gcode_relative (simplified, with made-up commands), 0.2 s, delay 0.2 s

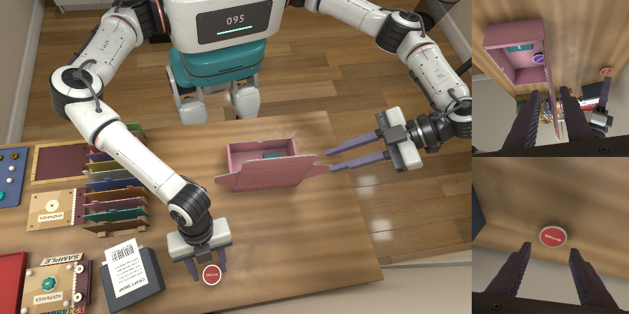R 690 -249 66, 43 -2 -90, 5 100 0, 58. L 561 106 213, -19 -72 -67, 97 -22 -3, 30. Base. Camera 709 -229 791, -36 19 -91, 34 94 6

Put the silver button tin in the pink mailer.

G4 P0
